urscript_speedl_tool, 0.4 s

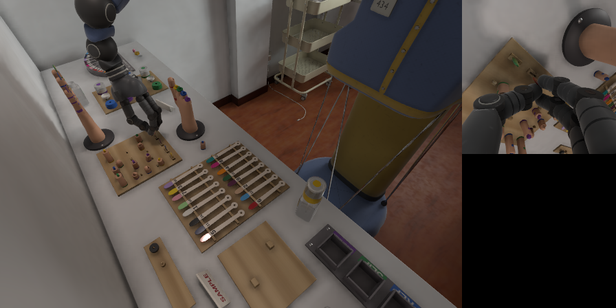R -293 526 588, 29 92 -25, 93 -33 -13, 0, tips 0 -7 175, 15 7 177, -15 5 176. Base. Camera 1365, -4 75 66, 100 5 0

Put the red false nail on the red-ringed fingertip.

speedl(in_tool([0.016, 0.075, -0.141, 0.00, 0.00, 0.00]), a=5)
rq_move(255)
set_thumb([0.000, 0.000, 0.000])
set_index([0.000, 0.000, 0.000])
set_middle([0.000, 0.000, 0.000])
set_base([0.000, 0.000, 0.000])
